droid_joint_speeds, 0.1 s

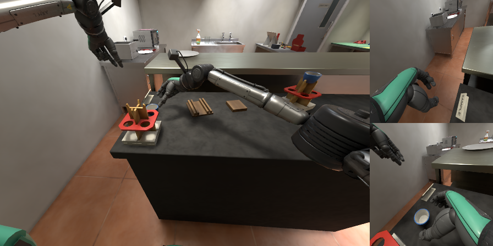R joints 89 9 -77 66 87 -44 49, 589 186 1076, -24 67 -71, 95 33 -1, 78, tips 15 -1 125, 21 92 126, 4 92 126, -13 93 121, -28 94 107. L joints 129 47 -111 68 -100 75 -102, 659 376 1195, 23 -21 -95, -61 -79 2, 26, tips 15 -26 124, 24 -67 126, 6 -68 125, -10 -40 66, -22 -39 59. Torso joints 269. Base. Head 8 34. Camera 132 12 1333, 76 12 -64, 14 -99 -1

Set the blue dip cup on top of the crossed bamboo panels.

[0.07, 0.01, -0.15, -0.05, 0.20, 0.11, 0.00, 0.19, 0.000, 0.000, 0.000, 0.000, 0.012, 0.000, 0.000, 0.000, 0.000, 0.000, 0.000, 0.000, 0.000, 0.000, 0.000, 0.00, -0.01, 0.00, -0.01, 0.00, 0.00, 0.00, 0.73, 0.000, 0.000, 0.000, 0.000, 0.000, 0.000, 0.000, 0.000, 0.000, 0.000, 0.000, 0.000, 0.000, 0.000, 0.000, -0.002, 0.000, 0.000, 0.00, 0.00, 0.00]
